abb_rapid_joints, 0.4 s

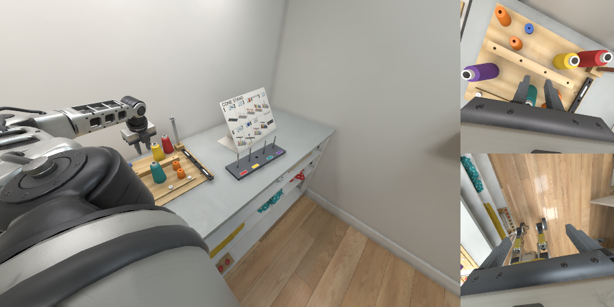R joints 125 42 -98 108 -60 97 -114, 374 -152 392, 0 0 -100, 0 -100 0, 110. L joints 98 115 -106 83 72 -77 73, 160 721 156, -8 27 -96, 98 21 -2, 30. Torso joints 448. Base. Head 49 38. Camera 96 66 554, 51 60 -62, 76 -65 0
T_ROB_R: MoveAbsJ [125.1,41.8,-97.8,108.1,-60.3,97.0,-113.7], vmax, fine, tool0;
T_ROB_R: g_MoveTo 110.0;
T_ROB_L: MoveAbsJ [97.6,114.9,-105.5,82.9,72.0,-77.2,73.4], vmax, fine, tool0;
T_ROB_L: g_MoveTo 29.7;
Set_torso [448.3];
Set_base [0.0,0.0,0.0];
Set_head [49.5,38.0];

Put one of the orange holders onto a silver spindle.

T_ROB_R: MoveAbsJ [125.2,41.7,-97.7,107.9,-60.1,97.2,-113.7], vmax, fine, tool0;
T_ROB_L: MoveAbsJ [97.6,119.7,-105.7,71.8,70.8,-70.7,62.5], vmax, fine, tool0;
Set_torso [447.1];
Set_base [0.1,0.0,0.0];
